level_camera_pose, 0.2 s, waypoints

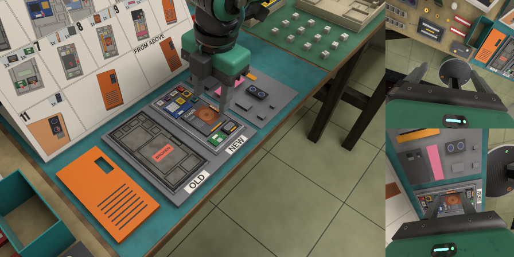R 38 414 425, 0 100 0, 73 0 -69, 52. L -195 233 47, 0 100 0, 49 0 87, 110. Camera 467, 1 77 64, 100 -1 0
R510604356500600500573500431052 L451558262500600500549500587110

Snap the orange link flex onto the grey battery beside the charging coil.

R519605376501600499573499431101
